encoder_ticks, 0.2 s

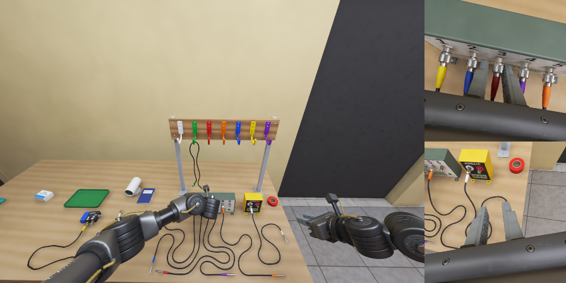R joints 59 75 -85 129 -26 -37 -84, 492 -347 229, 67 23 -71, 33 -94 0, 22. L joints 52 3 -73 64 -35 -63 -79, 652 18 74, 59 5 -81, -2 -100 -7, 22. Torso joints 868. Base. Head 0 31. Camera 140 -1 787, 85 0 -52, 0 -100 0
2721,2904,1085,3511,1751,1632,1093,22,2637,2085,1217,2771,1646,1328,1149,22,868,0,0,2048,2047,2406

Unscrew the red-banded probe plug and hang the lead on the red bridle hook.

2720,2904,1085,3510,1751,1633,1092,22,2638,2085,1216,2768,1647,1329,1149,0,868,0,0,2048,2046,2407
